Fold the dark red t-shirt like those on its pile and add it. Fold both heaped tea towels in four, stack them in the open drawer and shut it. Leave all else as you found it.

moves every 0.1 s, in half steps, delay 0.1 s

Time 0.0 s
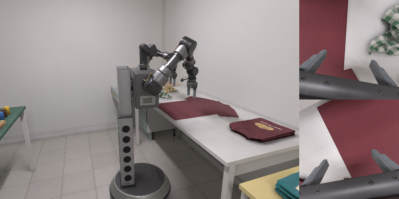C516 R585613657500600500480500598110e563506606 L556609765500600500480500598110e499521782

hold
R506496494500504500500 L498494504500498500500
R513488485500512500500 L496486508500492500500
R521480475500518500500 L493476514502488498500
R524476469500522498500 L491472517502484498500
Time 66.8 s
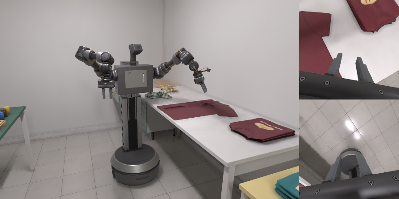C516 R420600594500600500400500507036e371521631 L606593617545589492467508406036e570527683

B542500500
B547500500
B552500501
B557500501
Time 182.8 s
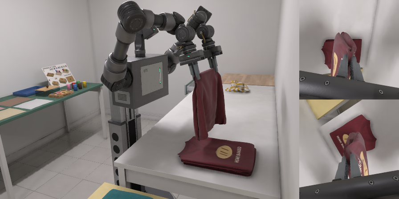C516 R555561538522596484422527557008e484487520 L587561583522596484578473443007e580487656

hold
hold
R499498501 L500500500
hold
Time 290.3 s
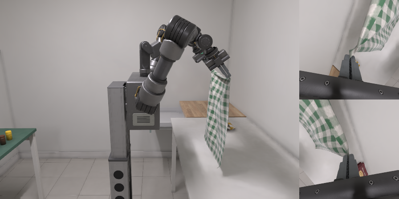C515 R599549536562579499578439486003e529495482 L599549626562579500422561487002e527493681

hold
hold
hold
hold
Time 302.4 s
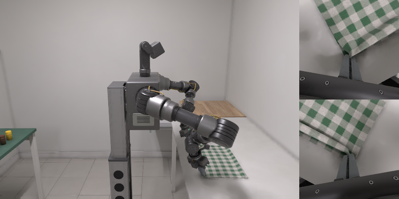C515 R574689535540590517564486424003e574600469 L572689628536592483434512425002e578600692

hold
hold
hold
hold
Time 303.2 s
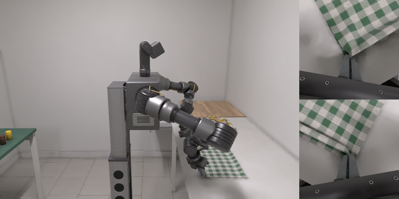C515 R574689535541590517563486424003e573601468 L572690628537591482435512425002e578600692

R487502495 L499506503
R486504493498500501526 L497502503500500500528
R486502493 L497498503
R484502494501500502512 L493496505501500502514
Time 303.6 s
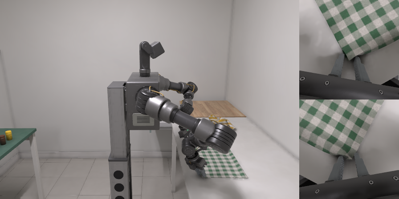C515 R571690534541590517563485424030e573602468 L572690628537591482435512425030e577601693

R481500491500500504500 L489492509500500504500
R477492488499500509504 L484484509501500508504
R479470492496500517500 L484468509504500514500
R487448495493500525500 L489450505508500518500
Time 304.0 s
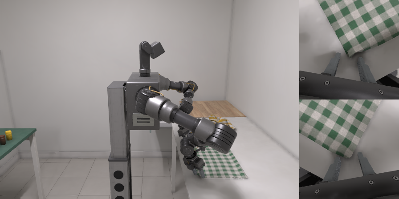C515 R567689532537591517564488424044e572601467 L570688630534593483434510425044e577599694

R502428506488500529500e563368577 L497432497511500526500
R511422511485500530500e547364574 L504424489514500527500
R508444508487500521500e527404554 L505444491510500519500
L500476496
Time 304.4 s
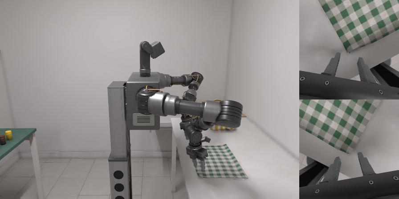C515 R568675533520598510566495425044e582579479 L570675629519598489433505426044e585581683

R498496501
hold
hold
hold
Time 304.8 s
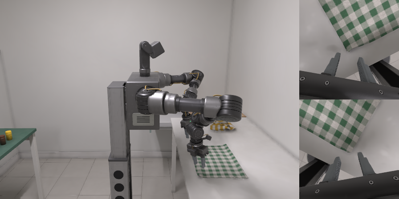C515 R567674533518598509566495425044e584574482 L569674629517598491433504426044e586576681

B500500501
B500500509
B500500523
B500500541
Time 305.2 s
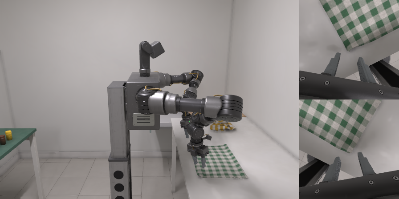C515 R569674535517598509568495426044e586574485 L568674630517598491435505424044e583576684

L500500504 B500500555
R501498506 B500500565
L498500505 B500500572
B500500574
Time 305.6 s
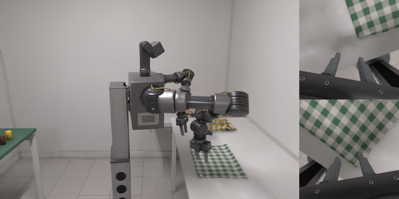C515 R576674553515598512580495440044e602574506 L558674646518598494449504414044e564576701

B500500570
B500500563
B500500552
R501500497 B500500537
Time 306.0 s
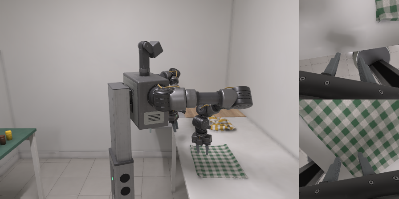C515 R579674571513598514589495455044e614574530 L545674660519598498466504406044e540576715

L501500497 B500500521
hold
R500500496 L502498495
L503498497
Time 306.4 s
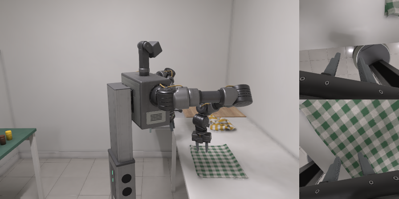C515 R580674575512598515591495459044e616574535 L542674662519598498469504405044e536576717

hold
hold
hold
R511496511500502500503 L504498494499488503503
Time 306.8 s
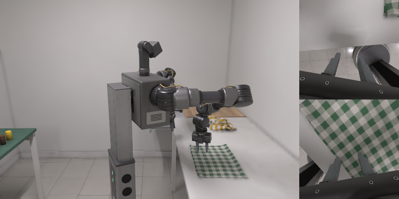C515 R580674574512598515591495458044e616574534 L543674662519598498469504405044e536576717

R524492520500506500506 L512494488496478506506
R531488528501508502500 L517492484494470507500
R529488527501508502504 L517494484496468506503
R530490529501508502500 L515496485496468506500
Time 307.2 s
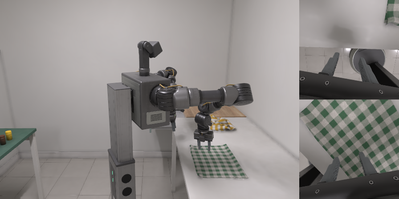C515 R585672579512598515589496454054e616571534 L545673659516599499487501401053e539574713

R530490529500506500503 L515494485496468506503
R531490528500506500500 L515494485496466506500
R530490530500508500503 L514494483496466506503
R530492530501508502500 L516496482496466506500
